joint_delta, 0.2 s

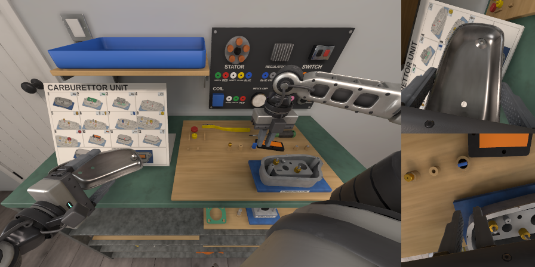R joints 95 99 -95 124 -90 91 58, 293 -418 113, -1 0 -100, -55 -84 0, 16. L joints 94 48 -128 129 -36 -42 -142, 446 45 135, 71 -68 -20, -25 3 -97, 89. Torso joints 407. Base. Head -33 40. Camera 112 -46 450, 64 -42 -64, -54 -84 0

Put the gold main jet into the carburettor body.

R470376490422490458547500 L499500500500498500501490 B500500500
